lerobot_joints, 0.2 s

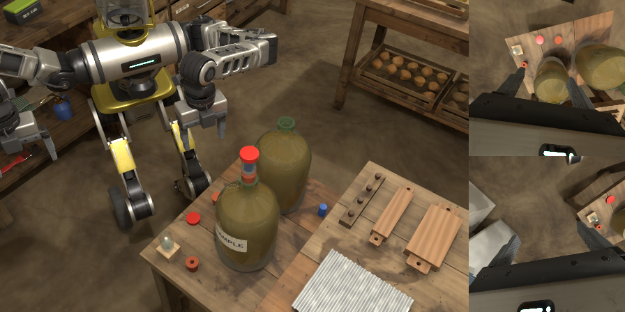R joints -13 130 27 96 129 -95 22, 381 -355 378, 0 0 -100, 0 100 0, 110. L joints 109 13 -78 72 -77 110 -117, 469 43 357, 1 0 -100, -1 100 0, 81. Torso joints 226. Base. Camera 1160 -209 1116, -60 29 -75, 44 90 0
{"right_j1.pos": -12.6, "right_j2.pos": 129.6, "right_j3.pos": 27.4, "right_j4.pos": 95.5, "right_j5.pos": 129.5, "right_j6.pos": -95.3, "right_j7.pos": 21.5, "right_grip.pos": 100, "left_j1.pos": 109.1, "left_j2.pos": 13.5, "left_j3.pos": -78.1, "left_j4.pos": 72.0, "left_j5.pos": -77.3, "left_j6.pos": 110.4, "left_j7.pos": -117.0, "left_grip.pos": 74, "t1.pos": 225.7, "forward.pos": 0.0, "left.pos": 0.0, "turn_left.pos": 0.0}

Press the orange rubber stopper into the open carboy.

{"right_j1.pos": -12.6, "right_j2.pos": 129.5, "right_j3.pos": 27.4, "right_j4.pos": 95.6, "right_j5.pos": 129.4, "right_j6.pos": -95.2, "right_j7.pos": 21.6, "right_grip.pos": 100, "left_j1.pos": 108.3, "left_j2.pos": 10.8, "left_j3.pos": -85.1, "left_j4.pos": 71.7, "left_j5.pos": -78.0, "left_j6.pos": 102.0, "left_j7.pos": -116.3, "left_grip.pos": 60, "t1.pos": 226.7, "forward.pos": -0.2, "left.pos": 0.0, "turn_left.pos": 0.0}
